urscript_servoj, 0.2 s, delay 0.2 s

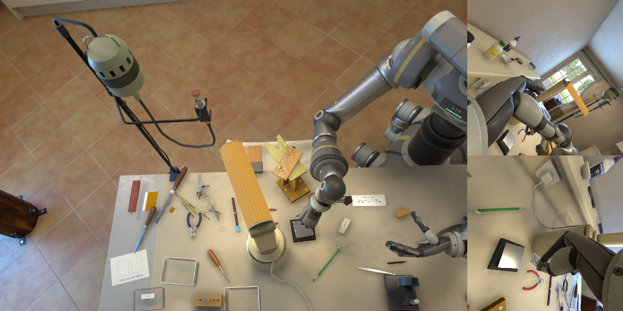R joints 64 22 -43 95 20 -93 8, 685 -132 150, 0 -40 -91, 91 38 -16, 0, tips 12 33 105, 14 42 105, 6 38 54, -9 35 49, -18 35 44. L joints 38 14 6 125 69 -64 73, 588 102 396, 7 -99 12, -99 -6 9, 81, tips 13 10 103, 18 -89 104, 3 -89 105, -11 -90 102, -24 -88 86. Torso joints 202. Camera 960 48 1387, -20 -39 -90, -72 68 -14
servoj([1.1190, 0.3825, -0.7442, 1.6548, 0.3561, -1.6241, 0.1383]) # right
rq_move(255) # right
set_thumb([0.012, 0.033, 0.105]) # right
set_index([0.014, 0.042, 0.105]) # right
set_middle([0.006, 0.038, 0.054]) # right
set_ring([-0.009, 0.035, 0.049]) # right
set_little([-0.018, 0.035, 0.044]) # right
servoj([0.6642, 0.2455, 0.1040, 2.1844, 1.2091, -1.1107, 1.2688]) # left
rq_move(0) # left
set_thumb([0.013, 0.010, 0.103]) # left
set_index([0.018, -0.089, 0.104]) # left
set_middle([0.003, -0.089, 0.105]) # left
set_ring([-0.011, -0.090, 0.102]) # left
set_little([-0.024, -0.088, 0.086]) # left
set_torso([0.202])

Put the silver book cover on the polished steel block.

servoj([1.1966, 0.2509, -0.8100, 1.3146, 0.3759, -1.7211, 0.0842]) # right
set_thumb([0.014, 0.042, 0.102]) # right
set_index([0.015, 0.035, 0.103]) # right
set_middle([0.006, 0.037, 0.054]) # right
set_ring([-0.009, 0.036, 0.048]) # right
set_little([-0.017, 0.034, 0.045]) # right
servoj([0.6644, 0.2455, 0.1041, 2.1838, 1.2102, -1.1107, 1.2679]) # left
